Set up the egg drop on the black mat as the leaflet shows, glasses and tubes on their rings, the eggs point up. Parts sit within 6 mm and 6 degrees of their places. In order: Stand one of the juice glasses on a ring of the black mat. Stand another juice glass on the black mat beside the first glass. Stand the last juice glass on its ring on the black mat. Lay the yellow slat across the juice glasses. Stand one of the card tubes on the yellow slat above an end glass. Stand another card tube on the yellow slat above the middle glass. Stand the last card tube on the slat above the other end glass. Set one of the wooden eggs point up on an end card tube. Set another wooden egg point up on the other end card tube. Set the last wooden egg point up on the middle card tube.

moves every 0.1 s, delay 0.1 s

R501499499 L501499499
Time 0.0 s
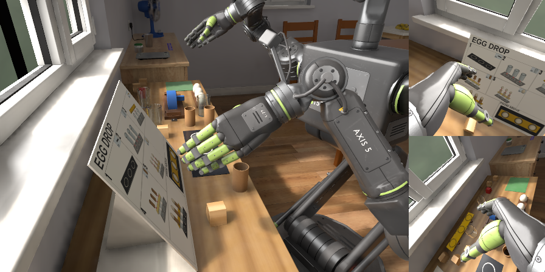C527 R494535500430560461460513591096t515488623i521606624m504606625r487607622l472604602e556532562 L505560366447568551567497574096t515512623i521394624m504394625r487393622l472396602e592583332

R501496499 L501497499
R500490499e500491500 L500491499e500491500
R500482499e500483500 L500483499e500483500
R501476499e500478500 L500475499e499477500
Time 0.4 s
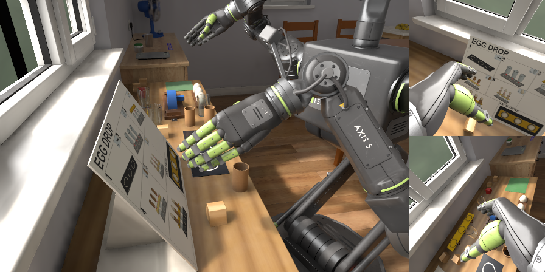C527 R494531500431560461460513591096t515488623i521606624m504606625r487607622l472604602e556528562 L505556366447568551567497574096t515512623i521394624m504394625r487393622l472396602e591579332

R501474499e500476499 L501474499e498476500
R501476499e500477499 L501476499e499478500
R501478499e500479500 L501479499e500480500
R501479499e499480500 L501480499e500480500
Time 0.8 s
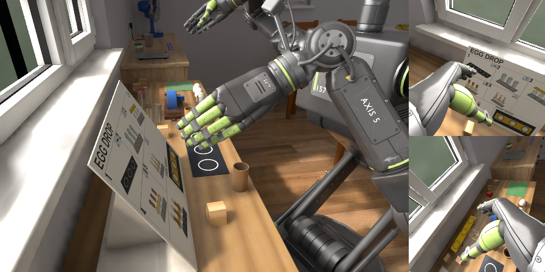C527 R494521500431560461460513591096t515488623i521606624m504606625r487607622l472604602e556518562 L505546366447568551567497574096t515512623i521394624m504394625r487393622l472396602e591569332

R500481499e499481500 L501481499e501481500
R500486499e499485501 L501487499e503485500
hold
hold
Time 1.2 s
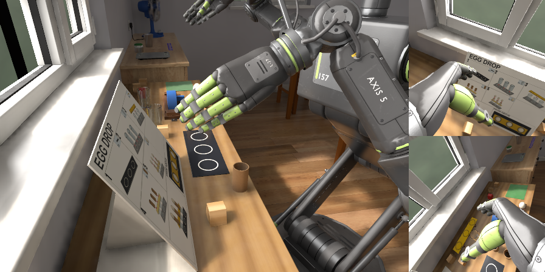C527 R494515500430560461460513591096t515488623i521606624m504606625r487607622l472604602e556512562 L505540365447568550567497574096t515512623i521394624m504394625r487393622l472396602e592563332

hold
hold
hold
B499499500
B496493501
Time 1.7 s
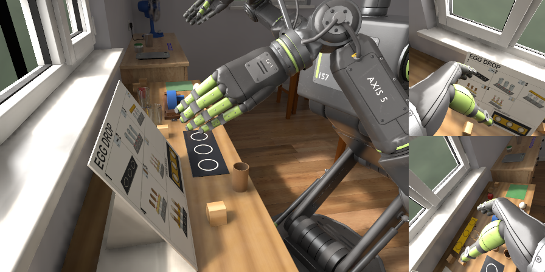C527 R494515500431560461460513591096t515488623i521606624m504606625r487607622l472604602e556512562 L505540366447568551567497574096t515512623i521394624m504394625r487393622l472396602e592563332

B489484503
B482474505
B476465507
R502500505 L501497505 B472457509
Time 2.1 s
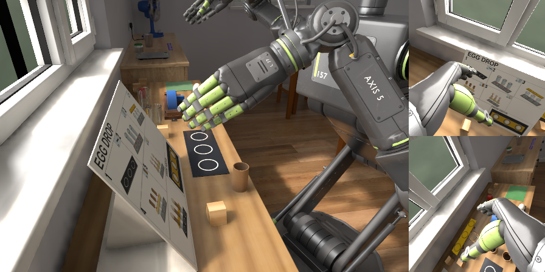C527 R494515505431561461459512590096t515488623i521606624m504606625r487607622l472604602e556512569 L506541371447568551566496575096t515512623i521394624m504394625r487393622l472396602e593563339

B468451510
B465448510
B464446510
B465447510
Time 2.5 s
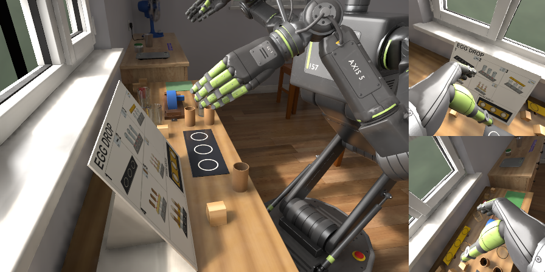C527 R495515530432560458456513589096t515488623i521606624m504606625r487607622l472604602e553512599 L510540397445568548564497577096t515512623i521394624m504394625r487393622l472396602e599563370

B466449510
B469453510
B473458509
B477466507
